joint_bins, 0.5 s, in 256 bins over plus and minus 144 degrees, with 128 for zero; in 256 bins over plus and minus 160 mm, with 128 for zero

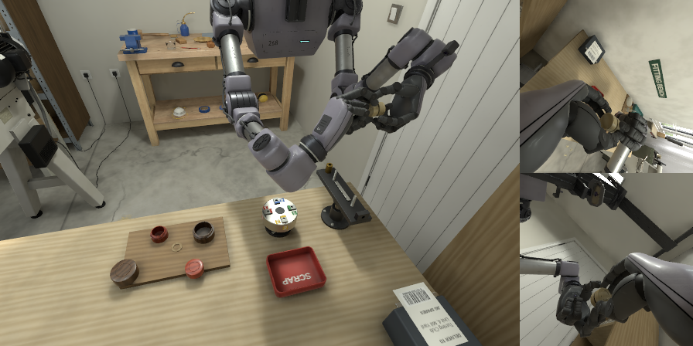R joints 48 2 57 130 -91 -91, 592 -14 349, 1 100 1, -28 -1 96, 21, tips 16 29 124, 22 66 125, 5 65 124, -12 43 56, -28 40 51. L joints 37 -11 109 43 -100 98, 590 14 351, 1 -100 1, -69 0 73, 37, tips 15 -21 124, 23 -72 125, 5 -72 125, -11 -40 66, -27 -37 60. Torso joints 657. Base. Camera 1016 -390 600, -73 22 -65, 28 96 2

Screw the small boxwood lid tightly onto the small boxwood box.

135 128 117 125 117 113 18 128 128 128 128 128 128 128 128 128 128 128 128 128 128 128 132 129 124 132 121 141 97 128 128 128 128 128 128 128 128 128 128 128 128 128 128 128 128 128 128 128
